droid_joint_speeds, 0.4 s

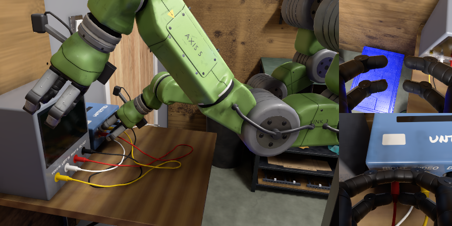R joints -23 -19 69 52 -5 -64 135, 649 -42 910, 78 0 -62, -1 -100 0, 0, tips 18 -6 129, 18 4 129, -18 10 131, -18 -12 131. L joints 19 -8 86 64 57 -134 133, 575 338 1132, 60 8 -80, 14 -99 1, 19, tips 18 18 131, 18 -18 131, -18 -18 131, -18 18 130. Torso joints 693. Base. Camera 288 749 1324, 18 -91 -38, -98 -20 1

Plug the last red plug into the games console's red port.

[0.02, 0.11, -0.05, -0.08, 0.01, 0.02, -0.03, 1.00, 0.000, 0.000, 0.000, 0.000, 0.000, 0.000, 0.000, 0.000, 0.000, 0.000, 0.000, 0.000, 0.00, 0.01, -0.01, -0.01, -0.01, 0.01, 0.00, 0.84, 0.000, 0.000, 0.000, 0.000, 0.000, 0.000, 0.000, 0.000, 0.000, 0.000, 0.000, 0.000, 0.000, 0.000, 0.000, 0.000]
